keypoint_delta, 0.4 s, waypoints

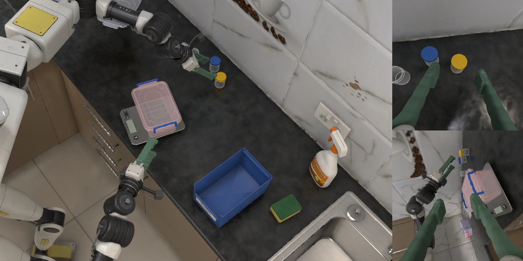R -69 1437 762, 33 24 91, -8 97 -23, 48. L 132 1519 1167, 63 75 23, 35 -1 -94, 68. Camera 1646, 5 86 50, 100 -6 0

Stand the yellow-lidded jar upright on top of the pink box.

R500500500499500500499500500 L538567504502500508496499506
